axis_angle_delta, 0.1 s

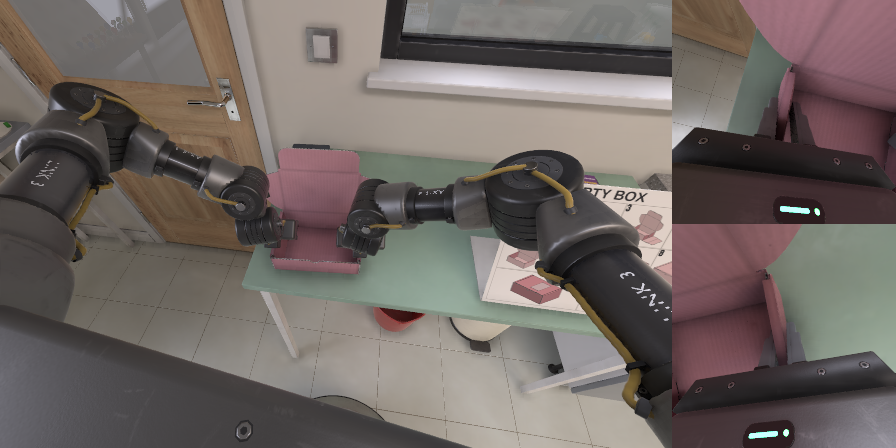R 557 70 882, 49 9 -87, 19 -98 0, 9. L 531 275 896, 55 10 -83, 19 -98 1, 18. Base. Camera 121 18 1534, 58 15 -80, 25 -97 0

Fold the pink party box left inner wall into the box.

right position: 0.0 0.0 -0.1; rotation: -0.11 -0.91 0.39 1.3; gripper: 0.0
left position: -0.1 0.7 -0.5; rotation: 0.81 0.24 0.54 1.0; gripper: 1.0
base: 0.0 0.0 0.0
